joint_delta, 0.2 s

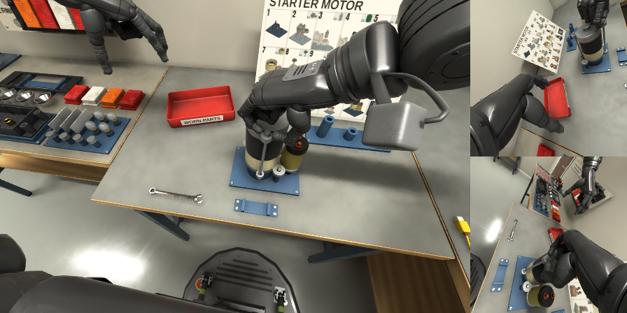R joints 109 39 -73 128 95 -63 24, 346 5 1018, 3 11 -99, 33 94 11, 7, tips 16 30 106, 18 60 108, 7 44 67, -10 41 60, -22 41 54. L joints 106 66 -63 101 111 -86 -14, 458 277 1064, 0 -1 -100, -57 82 -1, 94, tips 15 8 124, 24 -101 125, 6 -102 125, -10 -41 66, -21 -39 59. Torso joints 195. Base. Camera 140 14 1265, 53 12 -84, 17 -98 -3

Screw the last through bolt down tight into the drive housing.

R404463572398664445145499t500501500i500501500m500500505r500500502l500500502 L498501499501500502499500t500500500i500501500m500500500r500500500l500500500 T501 B500500500
